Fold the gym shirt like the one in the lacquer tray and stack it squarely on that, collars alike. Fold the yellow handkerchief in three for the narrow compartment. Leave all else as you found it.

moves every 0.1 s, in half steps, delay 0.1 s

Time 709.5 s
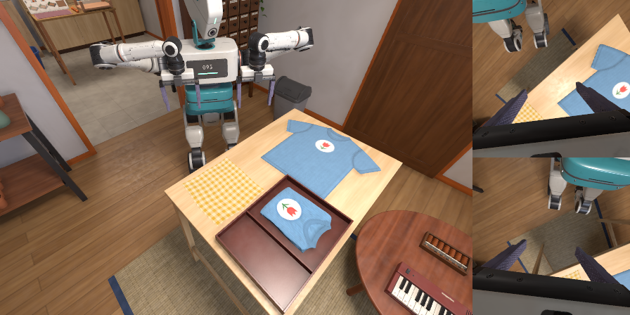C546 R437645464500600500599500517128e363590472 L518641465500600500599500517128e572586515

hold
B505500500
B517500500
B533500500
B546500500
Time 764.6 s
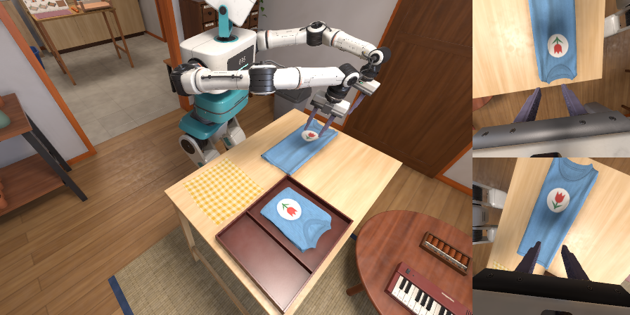C546 R580652432485598509586517453054e517581407 L628652475487598512429482568054e589583525

R498500496500502500500 L493500456500508500500 B500500519
R498500496 L494500458500508500500 B500500517
R498500496 L495500460500508500500 B500500516
R498500494 L494500462500506498500 B500500514
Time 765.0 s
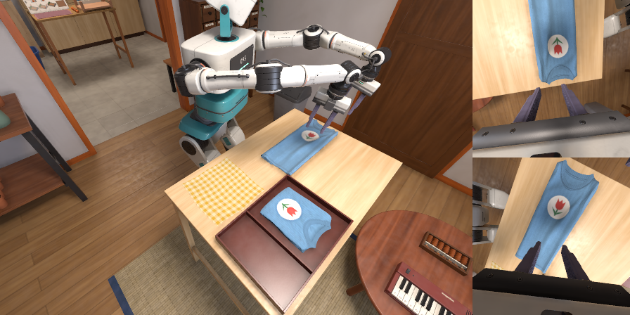C546 R584652438484598508589517457054e523580409 L628652474487598513430482569054e583586519

R498500494500502500500 L494500466500506498500 B500500512
R496500494 L495500470500506500500 B500500510
R496500492500502500500 L495500472500506500500 B500500508
R498500492500502500500 L497500476 B500500505
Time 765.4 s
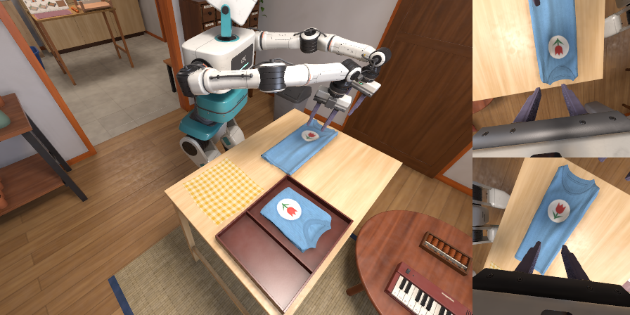C546 R585652441484598508589517459054e525580409 L627652472487598513431482570054e579588514

R496500492500502500500 L498500482500502500500 B500500503
R496500492500502500500 L498500488500502500500
R496500494500502500500 L498500490500502500500
R498500496 L500500494500502500500
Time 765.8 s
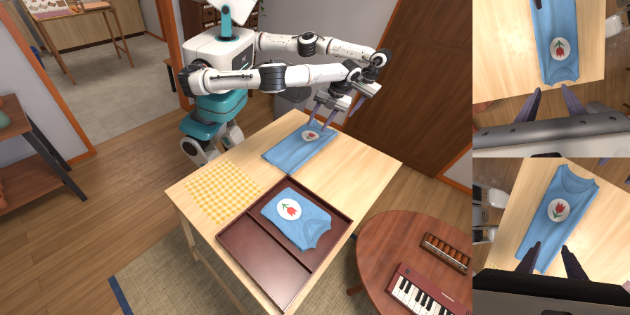C546 R584652440484598508589517458054e525580408 L627652470487598513431482571054e576590508

R498500496 L500500494
hold
hold
hold
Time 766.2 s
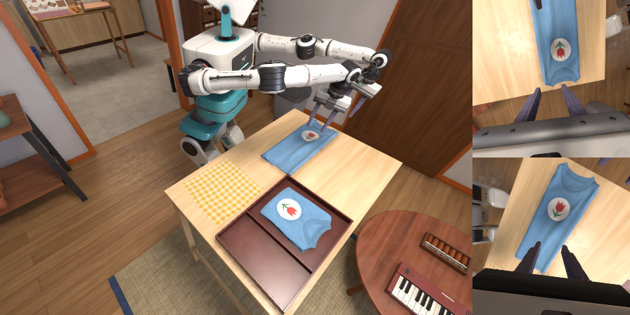C546 R584652439484598508589517458054e525580407 L627652469487598513432482571054e575591505

R502502500500506500500 L496502502500496498500
R504504498498512500500 L484504506498490498500
R504504500498512500500 L478502510496488498500
R502504500498512500500 L478502508496488496500
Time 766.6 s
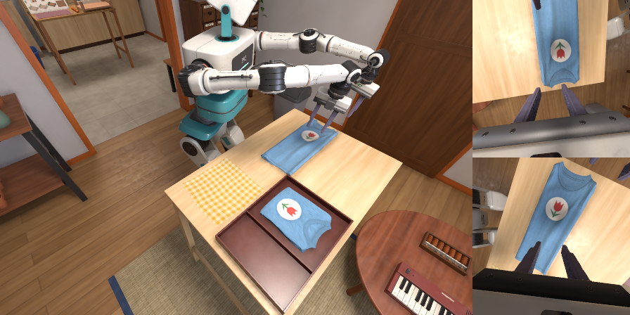C546 R585653439485599508586517452054e525580407 L624653471488599511427484567054e581586518

R502506498498514500500 L480502506496490496500
R504508498498518500500 L474504510496486496500
R508510498498526500500 L460506517496476494500
R510512498496534500500 L448510519494472492500
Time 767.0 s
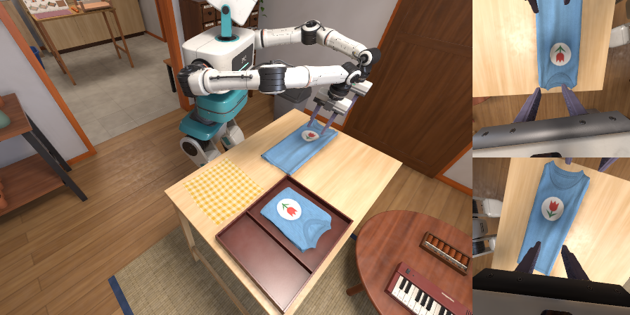C546 R586655439487599508580515441054e524580407 L618654474491599508418488556054e584582531

R512512492498542504500 L440512511490474488500
R512512488500548512500 L440512507490478482500
R510514484502552518500 L444516505490484474500
R498502508502498502500 L506502500500498496500
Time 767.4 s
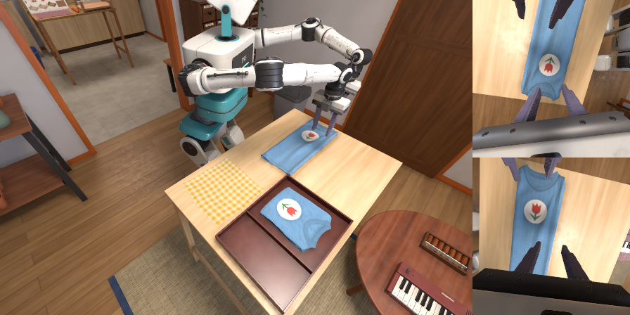C546 R594652430508600502567496426054e519575400 L604655474474596506413474542054e585583536

hold
L500502504502510488500
R498502496506508512500
R498500498 L500500496
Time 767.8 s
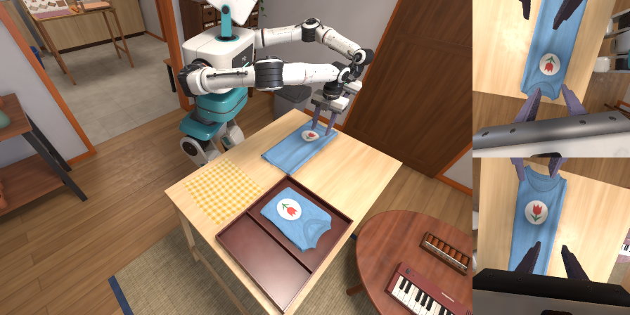C546 R591656437504600502573499432054e521576403 L607654475478597506410477537054e585582536

R498502498502504504500 L500500500500502496500
R496516494502512506500 L504496506500492498500
R494530492502518508500 L512494512498482498500
R492538492502520510500 L514494514496478498500
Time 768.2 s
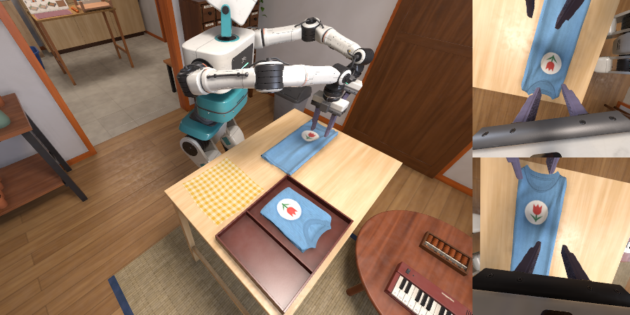C546 R590658437502600503570500428054e522577403 L608653476478597506408477532054e585582536

R494532496500520508500 L512496514498478500500
R496528496500520506500 L508496510500478500500
R496522496502518506500 L506498506500478500500
R498512498
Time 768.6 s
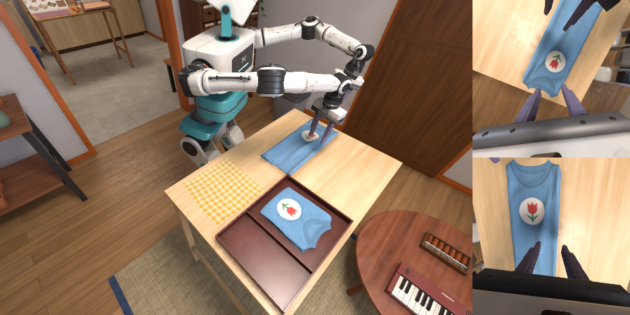C546 R588665436496600504557506418054e524582404 L611652479478598501403478514054e585581542

R500504500
L498500500500500500500
hold
hold
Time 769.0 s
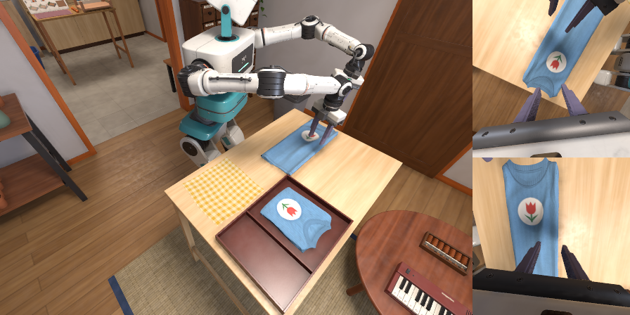C546 R588666436496600504556506418054e524583404 L611652479478598500403478512054e585581542

R502506502498514500500 L498502504500486498500
R502514502496526498500 L494504508502470494500
R502516502496532500500 L490506512502466492500
R502514500498534502500 L486506512502470490500
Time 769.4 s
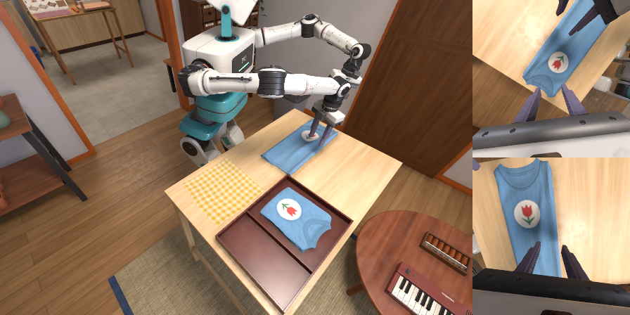C546 R589668436497600503542504409054e524583405 L610653481482598498402482495054e585580548

R502514502498534502500 L482510512502472490500
R502514502500532502500 L480512514502470490500e492482534
R502512502500532504500 L478512516502470490500
R502512500500534504500 L478512514502470490500
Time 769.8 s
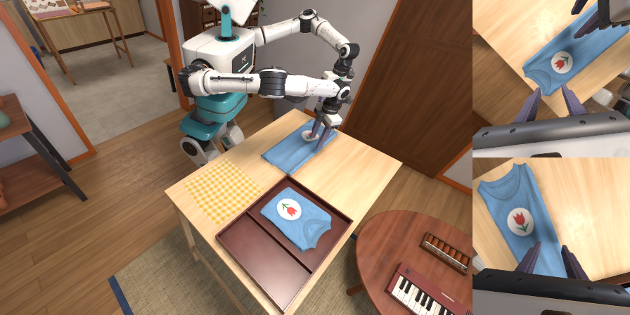C546 R589671436495600503518504402054e526585407 L605655484491600496404490473054e583576555

R502512502498534502500 L478514512502472490500
R504510502498532502500 L478516510502472492500
R504508502500532502500 L480516508502470490500
R502510502500534502500 L482516506502472490500
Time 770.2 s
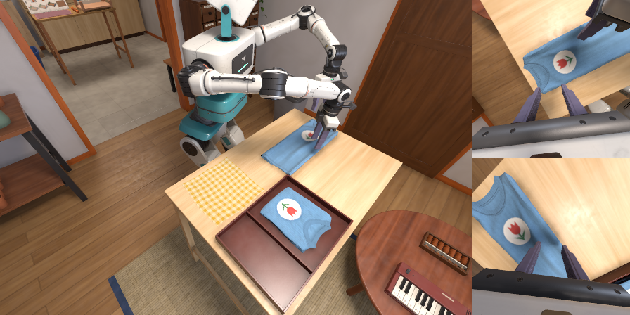C546 R590673437494600504492504400054e526586408 L601659486500600496412498452054e582574560

R502510502500534504500 L480516500500480494500
R504508502500534504500 L476520494498486498500
R504508502500532502500 L472524488496490498500
R502508502498532502500 L466524482496492498500
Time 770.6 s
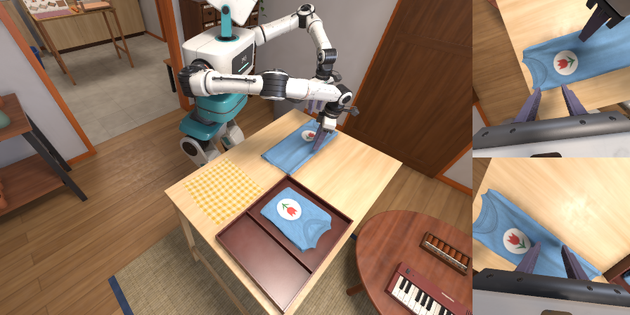C546 R591676437493600506466503406054e527588410 L596663485504600495419500441054e582574560

R502508502498534504500 L462526479496492498500
R502508502500534504500 L462528477496490498500e502494474
R502506502500532502500 L460528473496490498500e502494468
R502506500500532502500e502496504 L460524469496492496500e504500466
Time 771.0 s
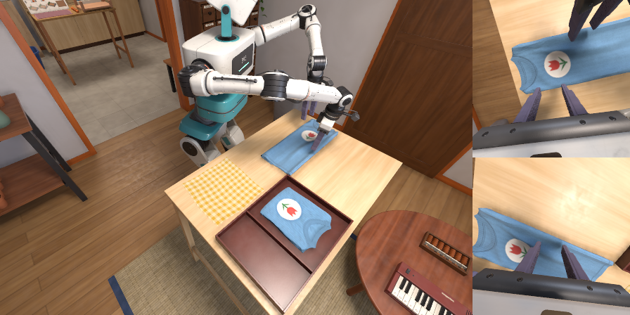C546 R591677438492599507443501418054e528589411 L587669480506600493423500436054e582573554

R500506500500534502500 L462524471496492498500
R502508500498532502500 L466524470496492498500
R500508500498518502500 L468522472
R500506500 L470520474
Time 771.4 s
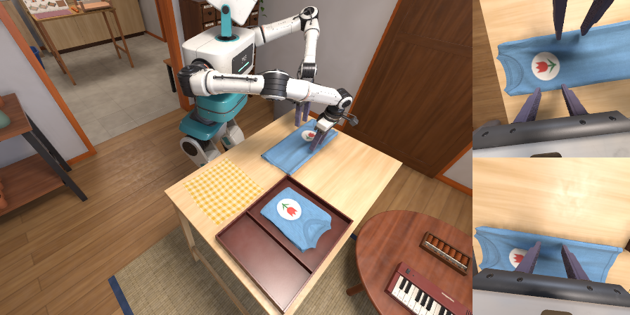C546 R591679438492599508427500432054e528589412 L579674473508599491427500432054e583574546

R500506500500500500500 L474518474
R500506500 L474518472
R500506500 L474516472
R500506500 L474516472
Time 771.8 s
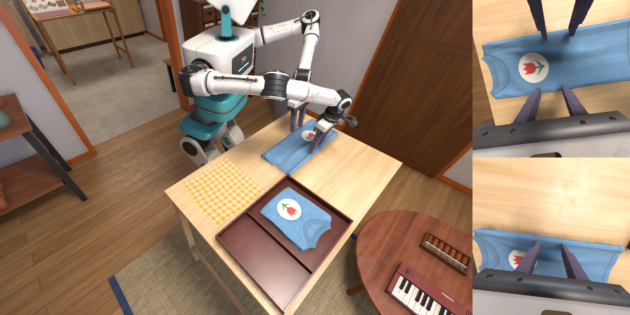C546 R591680438492599508427500432054e528589412 L573678468508599491427500432054e583576538

R500506500 L476514470
L478512472
R500502500 L486508482
hold
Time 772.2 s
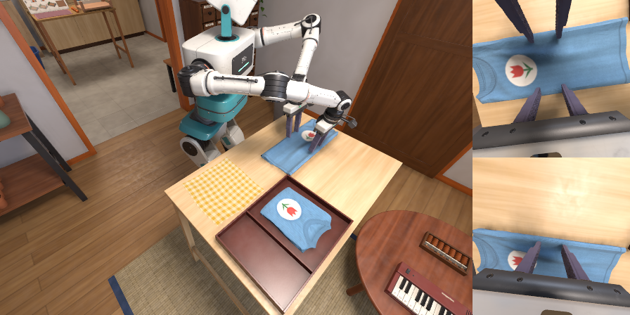C546 R591681438492599508427500432054e528590412 L568681462508599491427500432054e583578531

hold
hold
hold
R500502498 L500502500
R502514498 L502514502500498500500
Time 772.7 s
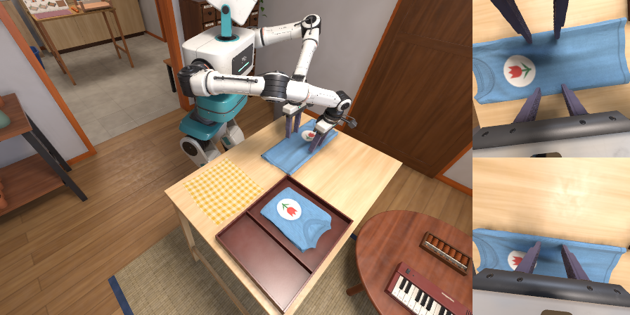C546 R591681438492599508427500432054e528590412 L568681462508599491427500432054e583578531

R504524496502500500500 L502522502
R504514498 L500512502
R502500500 L498500502
R500498500 L500498500
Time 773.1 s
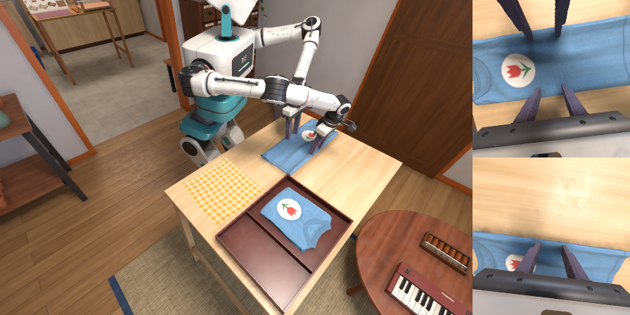C546 R592684437492599509427500432054e529593412 L568684462508599491427500431054e583580531

R500504500 L502502500
R498508500 L500506500
R498508502 L500506500
R500506500 L500506498
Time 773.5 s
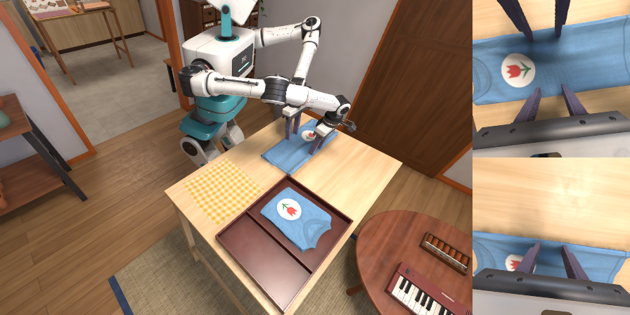C546 R592685437492599509427500432054e529593412 L568685462508599491427500431054e583580531

R500504500 L502508498
R500504500 L502508500
R500504502 L500506500
R500506502
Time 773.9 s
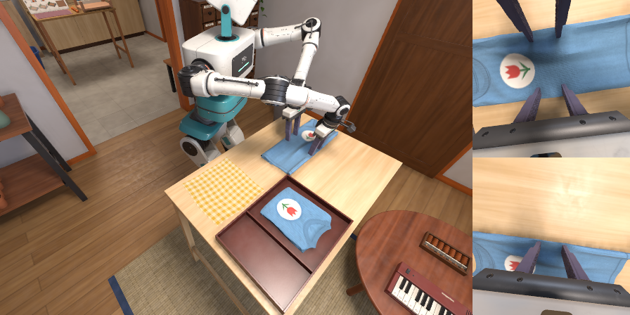C546 R592686437492599509427500432054e529594412 L569686462508599491427500431054e583581530

L500504500
R498504500 L500504500
R498504500 L500504500
R500504500 L500504500
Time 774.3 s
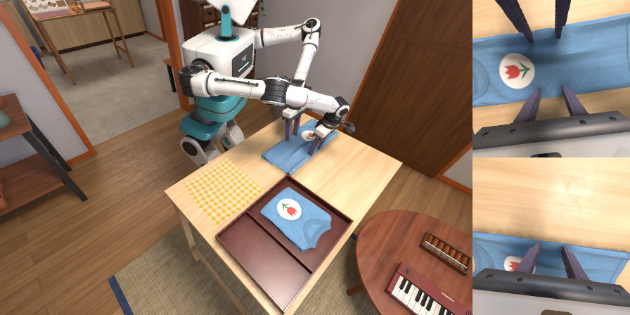C546 R591687438492599509427500432054e529594412 L569687462508599491427500431054e583582530

R500504500 L500506500
R500504500
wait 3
R500504500
R500506502 L500506500
hold
R500508500 L502508498
hold
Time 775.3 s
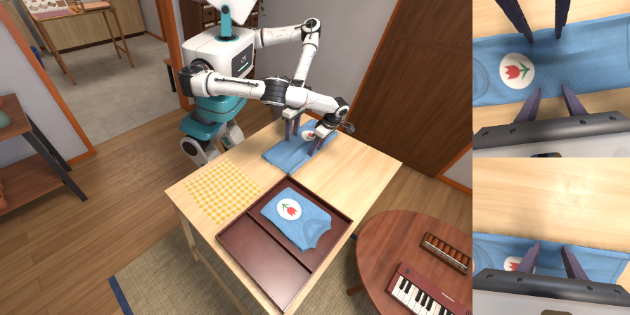C546 R591687438492599509427500432054e529595412 L569687462509599491427500431054e583582530

L500508500
hold
R500508502500500500490 L500506500500500500490
R500508502500500500490 L500508500500500500490
R500508500500500500490 L500508500500500500490
hold
